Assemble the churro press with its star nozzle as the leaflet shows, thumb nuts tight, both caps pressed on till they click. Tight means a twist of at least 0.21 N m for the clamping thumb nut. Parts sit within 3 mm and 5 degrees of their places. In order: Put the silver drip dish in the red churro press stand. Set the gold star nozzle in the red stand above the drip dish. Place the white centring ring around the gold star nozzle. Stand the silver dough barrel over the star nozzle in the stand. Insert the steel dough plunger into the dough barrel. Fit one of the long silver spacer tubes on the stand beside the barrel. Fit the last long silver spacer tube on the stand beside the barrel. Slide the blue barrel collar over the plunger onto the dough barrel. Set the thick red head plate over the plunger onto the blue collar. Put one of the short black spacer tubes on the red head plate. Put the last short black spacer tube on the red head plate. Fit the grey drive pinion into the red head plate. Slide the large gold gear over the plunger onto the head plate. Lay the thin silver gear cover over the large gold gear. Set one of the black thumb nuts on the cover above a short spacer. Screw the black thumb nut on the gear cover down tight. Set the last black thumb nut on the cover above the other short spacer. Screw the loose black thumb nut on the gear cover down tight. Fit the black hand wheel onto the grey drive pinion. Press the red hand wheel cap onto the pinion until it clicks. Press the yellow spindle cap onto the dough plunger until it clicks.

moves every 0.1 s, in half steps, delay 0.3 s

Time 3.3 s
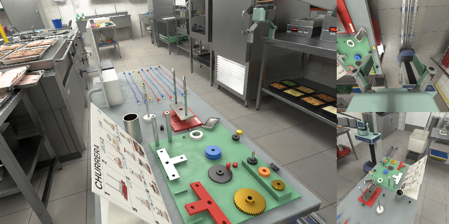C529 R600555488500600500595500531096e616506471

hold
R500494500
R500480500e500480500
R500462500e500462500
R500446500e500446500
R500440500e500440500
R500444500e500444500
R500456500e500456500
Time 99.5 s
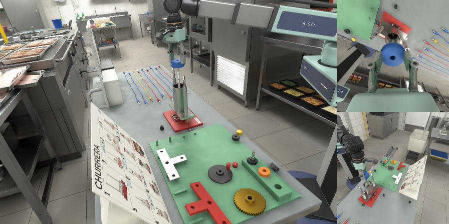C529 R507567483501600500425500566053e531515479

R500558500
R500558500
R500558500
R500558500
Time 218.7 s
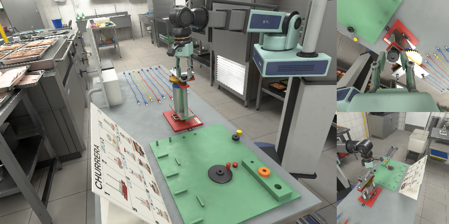C529 R513578466500600500408500540039e534525479

R500500500501364502500
R500500500501400502500
hold
R500500500500478500500
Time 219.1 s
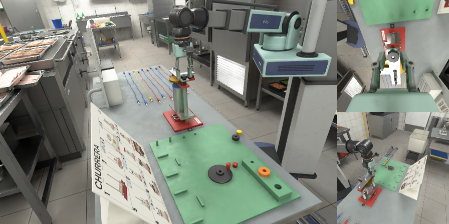C529 R513578466500600500407500464039e534525479

R500500500500494500461
hold
hold
hold
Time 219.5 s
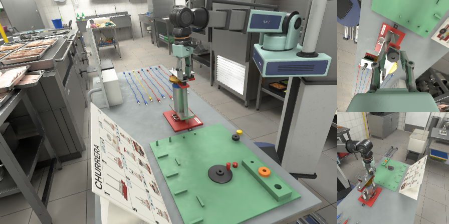C529 R513578466499600500431500428039e534525479

R500500500500508500500
R500502500500544500500
R500502500500588500500
R500502500500624500500
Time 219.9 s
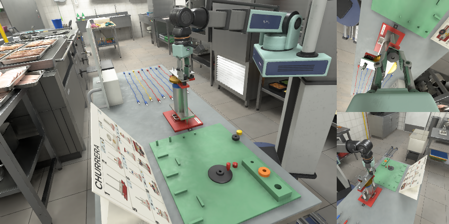C529 R513578466499600500431500427029e534525479

R500502500500640500500
R500502500500646500500
R501502502500648500500
R501502502500648500500
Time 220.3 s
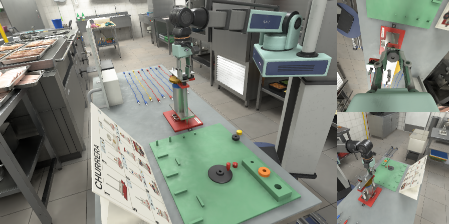C529 R513578466499600500410500457028e534525478

R501502502500648500500
R501502502500648500500
R501502502500648500500
R501502502500648500500
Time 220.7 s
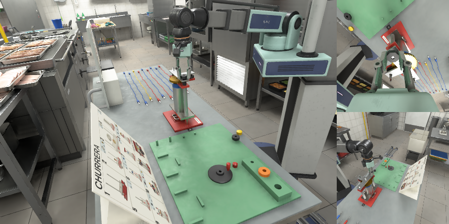C529 R513578466500600500406500535028e534525478

R501502502500648500500
R501502502500648500500
R501502502500648500500
R501502502500648500500
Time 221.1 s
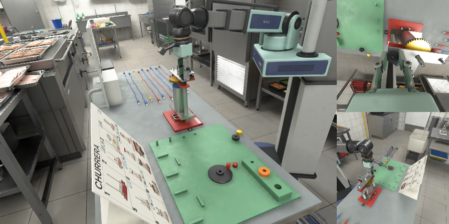C529 R513578466500600501460500592028e534525478

R501502502500642500500
R500502500500622500500
R500502500500596500500
R500502500500578500500
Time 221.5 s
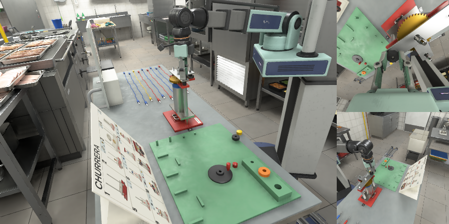C529 R513578466500600500539500592028e534525478

R500502500500568500500
R501502502500566500500
R501502502500562500500
R500502500500546500500
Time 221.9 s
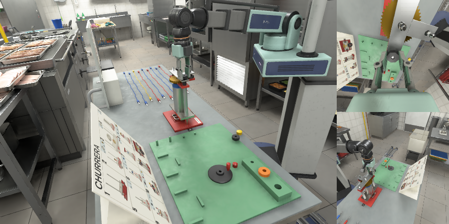C529 R513578466500600500584500554028e534525478

hold
hold
hold
hold
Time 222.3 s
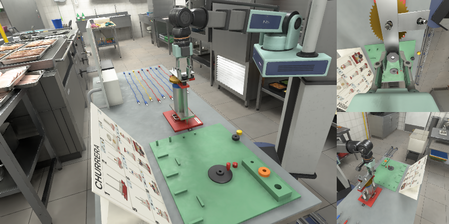C529 R513578466500600500597500524028e534525479

R500502500500502500511
hold
hold
hold
hold
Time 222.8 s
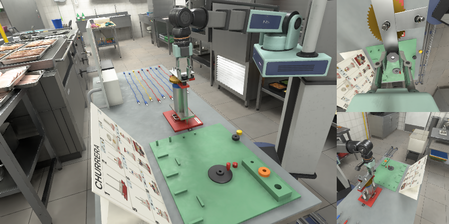C529 R513578466500600500598500520028e534525479

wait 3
R500486500
R502472499
R506448498
R512436493500496500508
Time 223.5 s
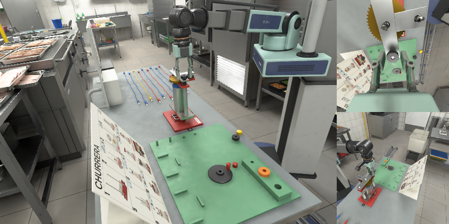C529 R513578466500600500598500519040e534525479

R530448478500480500500
R549478463500458500500
R569522448500440500500
R583558440500430500500
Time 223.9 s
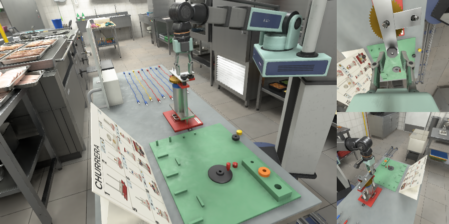C529 R513572466500600500598500519040e534520478

R589580435500426500500
R590588432500426500500
R592590431498426501500
R590590432498426501500
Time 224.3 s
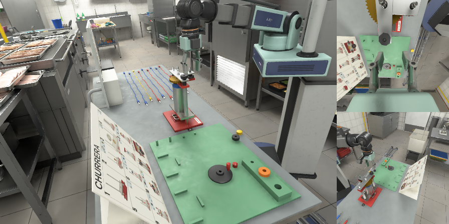C529 R522572459500600500589500545048e543520473

R593590433499426498500
R593592433499426498500
R592592431499426498500
R589594433498426501500
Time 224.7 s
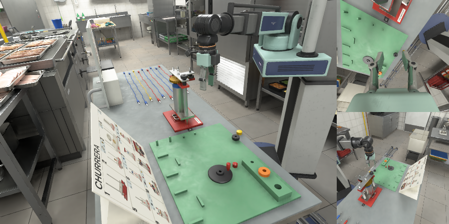C529 R537586448500600500564500577048e556532464

R583600440498430501500
R572610449500438500500
R552614464499456498500
R532612477
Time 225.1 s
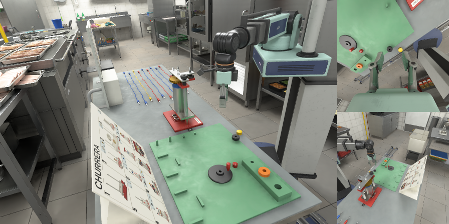C529 R552601437500600500528500596048e568545455

R515590489
R507566495
R502536499
hold
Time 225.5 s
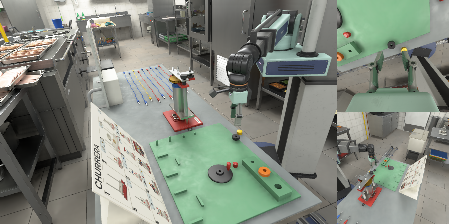C529 R561619430500600500500500600048e576559450

R500506500
hold
hold
hold
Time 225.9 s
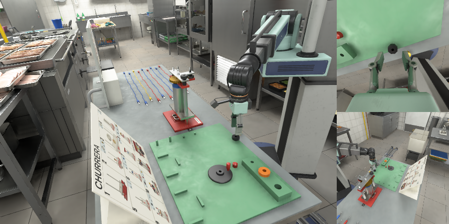C529 R562627429500600500499500600048e576566449

hold
R500508500
R500520500501498502500
R500536500
R501546497
R501546497
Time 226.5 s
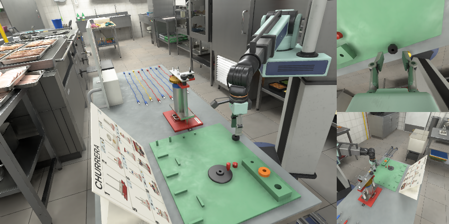C529 R562628429500600500499500600048e576567449

R500540500
R500524500
hold
R500504500
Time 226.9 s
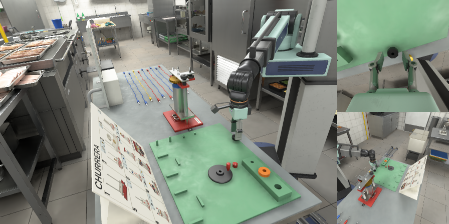C529 R562634429500600500498500600048e576572449

R500502500500500500460
R500500500500500500460
R500500500500500500460
R500500500500500500464
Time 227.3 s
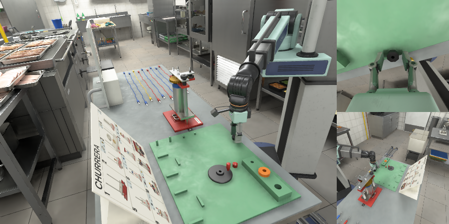C529 R562637429500600500498500600048e576574449

hold
hold
hold
hold
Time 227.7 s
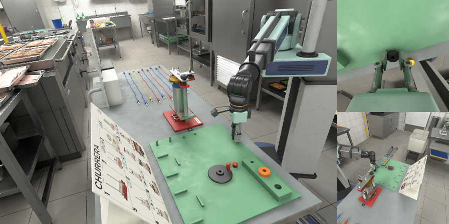C529 R562637429500600500498500600029e576575449

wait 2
R500486500
R500468500
R500436500
R500408500
R498380501
R497364503
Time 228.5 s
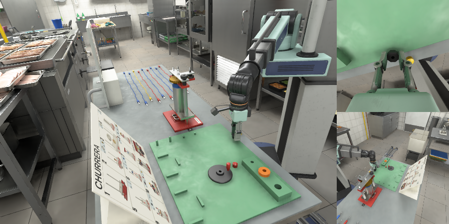C529 R562635429500600500498500600028e576573449

R490356513
R480356524
R464364542500498500500
R449376559502494499500
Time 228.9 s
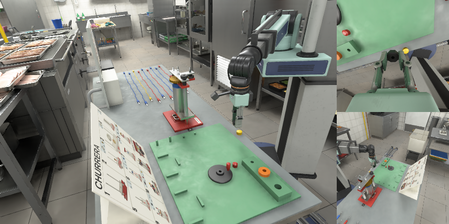C529 R562616429500600500498500600028e577559449

R435396576
R424412590502492499500
R414426598501492502500
R410434605501492502500
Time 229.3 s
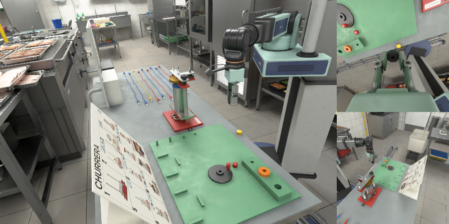C529 R556594436500600500497500600028e573541454

R408440605501492502500
R407442606502492499500
R407442606502492499500
R407440606502492499500
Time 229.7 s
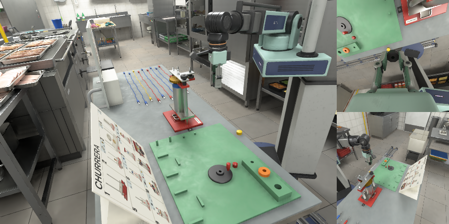C529 R543582451500600500492500600028e563530466

R408442605501492502500
R408442605501492502500
R408442605501492502500
R407442606
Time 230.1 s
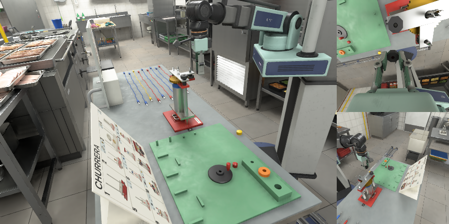C529 R528573468500600500488500599028e550522480

R408444605502492499500
R411452602
R429480583502494499500
R448514562
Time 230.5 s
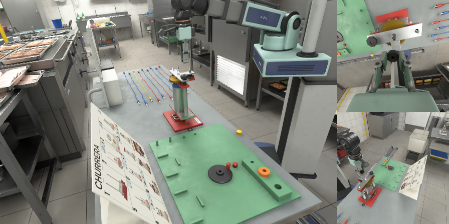C529 R514564485500600499484500599028e537514493

R471538534501496502500
R485544515501498502500
R496530506
hold
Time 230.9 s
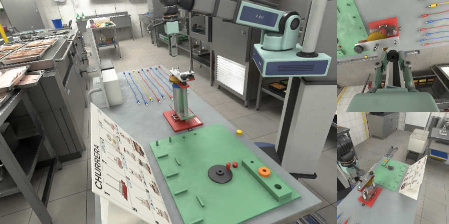C529 R503561498501600500481500598028e526510505

R500506500
hold
hold
hold
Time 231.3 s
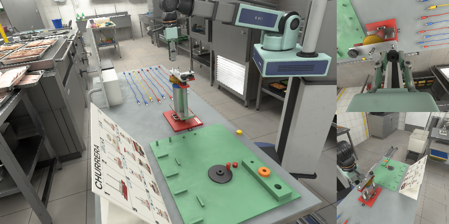C529 R502566499500600500480500598028e525515506

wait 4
R500502500
R500506500
R500510500
R500514500
R500514500
R500516500
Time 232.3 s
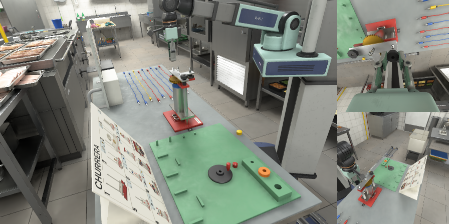C529 R502566499500600500480500598028e525515506

R500516500
R502516499
R502516499
R502516499
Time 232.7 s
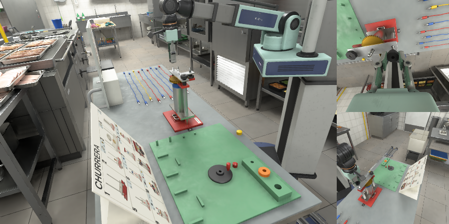C529 R502568499500600500480500598028e525517506

R500516500
R500514500
R500514500
R500514500
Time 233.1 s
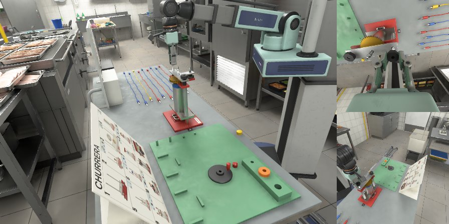C529 R502571499500600500480500598028e525519506

R500516500
R500516500
R500516500
R500514500
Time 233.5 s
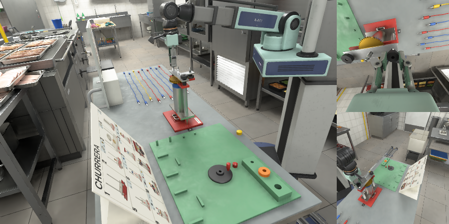C529 R502573499500600500480500598028e525521506

R500512500
hold
R500504500
hold
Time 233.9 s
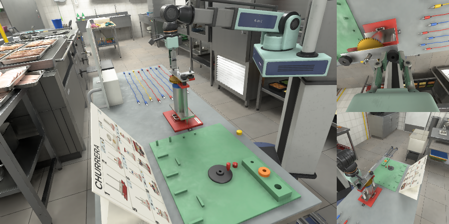C529 R502576499500600500480500598028e525523506

hold
R500502500500544500500
R500502500500588500500
R500502500500624500500
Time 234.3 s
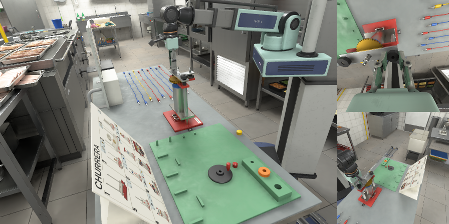C529 R502577499500600500480500598028e525524506

R500502500500638500500
R500502500500642500500
R500502500500644500500
R500502500500644500500
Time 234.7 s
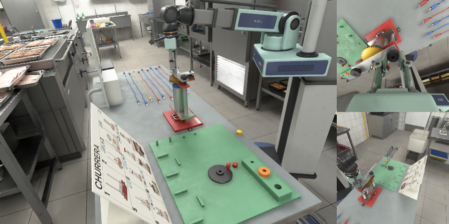C529 R502577499500600500524500597028e525524506

R500502500498644501500
R500502500498644501500
R500502500498646501500
R500502500500646500500
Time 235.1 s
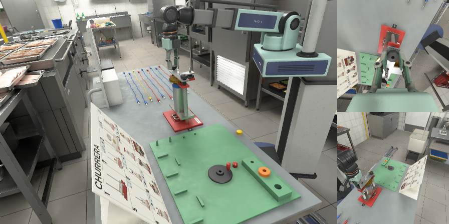C529 R502577499500600501585500552028e525524506

R500502500500646500500
R500502500500644500500
R500502500501636502500
R500502500501600502500
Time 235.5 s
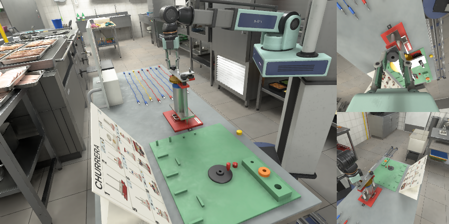C529 R502577499501600500597500476028e525524506

R500502500501558502500
hold
hold
hold
